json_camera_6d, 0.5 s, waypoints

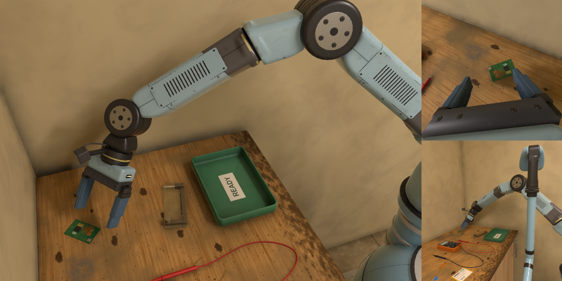R -252 159 875, -34 93 12, -84 -36 40, 88. Camera 1652, 1 -75 -66
{"arm": {"position": [-0.252, 0.159, 0.875], "rotation": [-0.421, -0.034, -0.906, -0.840, -0.362, 0.404], "gripper": 0.088}}

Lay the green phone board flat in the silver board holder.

{"arm": {"position": [-0.291, 0.163, 0.877], "rotation": [-0.248, -0.189, -0.950, -0.919, -0.265, 0.292], "gripper": 0.088}}
